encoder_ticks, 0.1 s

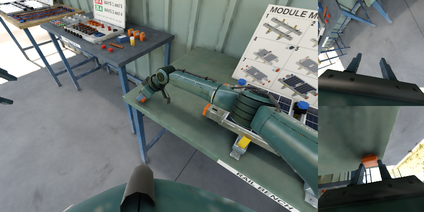R joints 67 10 -76 54 75 -46 -16, 648 20 30, 38 49 -79, -80 60 -1, 39. L joints 87 82 -67 124 80 -83 130, 440 351 265, 51 0 -86, -86 3 -51, 54. Torso joints 395. Base. Head -6 46. Camera 110 -8 505, 69 -7 -72, -10 -100 0
2809,2166,1180,2657,2906,1520,1870,39,3033,2982,1286,3459,2960,1099,3527,54,395,0,0,2048,1983,2569

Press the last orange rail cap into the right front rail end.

2810,2184,1178,2686,2901,1515,1885,0,3033,2982,1286,3459,2960,1099,3527,54,395,0,0,2048,1983,2569
